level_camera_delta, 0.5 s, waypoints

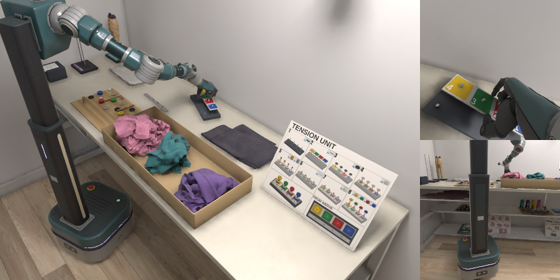R -19 976 1667, -2 100 7, 95 0 32, 27, tips 16 19 107, 17 76 108, 6 45 63, -10 43 56, -22 42 51. Base. Camera 1827, 0 60 80, 100 0 0

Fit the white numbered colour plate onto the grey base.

R499504500500500500485t501509497i501490497m500500500r500499500l500500500 B500500500
